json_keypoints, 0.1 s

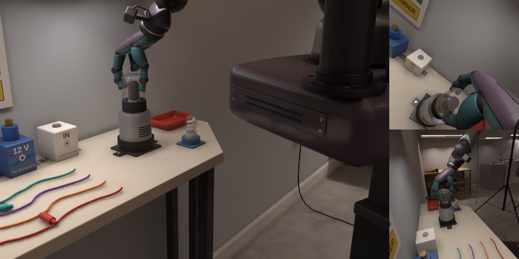R 575 147 166, 0 -1 -100, 91 42 -1, 47, tips 16 15 124, 25 76 125, 7 78 125, -10 42 56, -22 42 51. Camera -376 526 386, 82 -48 -31, -50 -86 0
{"arm": {"points": [575.8, 148.2, 285.8, 545.2, 133.4, 166.0, 605.5, 161.5, 165.6], "thumb": [15.7, 15.2, 124.4], "index": [24.7, 75.5, 125.4], "middle": [6.7, 78.0, 125.2], "ring": [-9.8, 41.9, 56.2], "little": [-21.8, 41.6, 50.9]}}

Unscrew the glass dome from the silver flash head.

{"arm": {"points": [577.0, 144.4, 285.0, 555.6, 128.0, 165.2, 597.3, 158.7, 164.7], "thumb": [16.4, 57.8, 109.6], "index": [21.5, 53.8, 119.6], "middle": [5.9, 56.3, 117.8], "ring": [-9.9, 41.7, 56.4], "little": [-21.4, 41.5, 50.9]}}
